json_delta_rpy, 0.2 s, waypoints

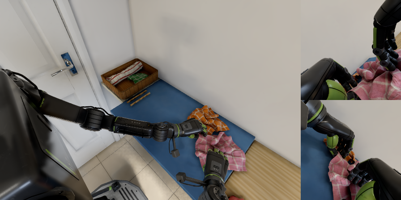R 488 -223 29, 37 16 -91, 85 35 41, 41, tips 15 19 124, 21 75 125, 4 75 125, -13 75 121, -28 78 109. L 571 -132 34, 55 -29 -79, -69 37 -62, 4, tips 16 -36 124, 21 -57 125, 4 -53 125, -12 -50 122, -28 -54 110. Base. Camera 162 -265 669, 44 54 -72, 75 -66 -4

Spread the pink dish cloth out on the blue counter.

{"right": {"position": {"x": -0.5, "y": -0.6, "z": -5.2}, "rotation": {"roll": 0.0, "pitch": 0.0, "yaw": -0.1}, "thumb": {"thumb_x": 0.1, "thumb_y": -0.2, "thumb_z": 0.0}, "index": {"index_x": 0.0, "index_y": -0.4, "index_z": 0.0}, "middle": {"middle_x": 0.0, "middle_y": -0.2, "middle_z": -0.7}, "little": {"little_x": 0.1, "little_y": -0.6, "little_z": -0.1}}, "left": {"position": {"x": 0.2, "y": 0.1, "z": 0.0}, "grip": 0.00, "thumb": {"thumb_x": -0.6, "thumb_y": -5.0, "thumb_z": 0.0}, "index": {"index_x": 0.0, "index_y": 5.1, "index_z": 0.0}, "middle": {"middle_x": 0.0, "middle_y": 5.0, "middle_z": 0.0}, "ring": {"ring_x": 0.0, "ring_y": 3.2, "ring_z": -0.3}, "little": {"little_x": 0.0, "little_y": 5.1, "little_z": -1.0}}}
